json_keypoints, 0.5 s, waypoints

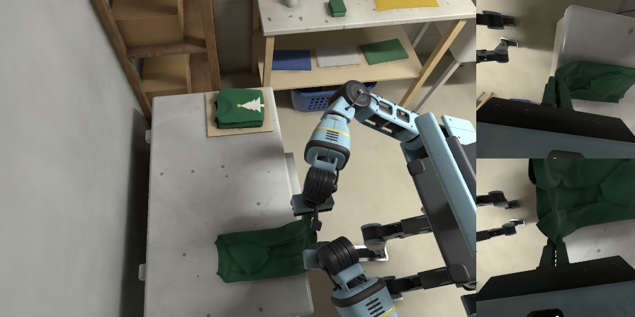R 531 -68 960, 2 12 -99, 100 7 3, 4. L 530 68 962, 3 -12 -99, 100 -7 4, 5. Base. Camera 747 232 1940, -2 -48 -88, -100 9 -3
{"right": {"points": [528.3, -81.8, 1079.5, 518.7, -68.5, 960.0, 542.7, -66.8, 960.7]}, "left": {"points": [526.0, 82.4, 1080.6, 542.6, 66.8, 962.1, 517.3, 68.7, 961.0]}, "base": [0.0, 0.0, 0.000]}

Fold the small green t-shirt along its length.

{"right": {"points": [528.3, -81.5, 1079.6, 520.5, -68.1, 960.2, 540.4, -66.7, 960.8]}, "left": {"points": [526.2, 82.8, 1080.6, 541.5, 67.1, 962.0, 518.0, 68.8, 961.1]}, "base": [16.0, 0.0, 0.000]}
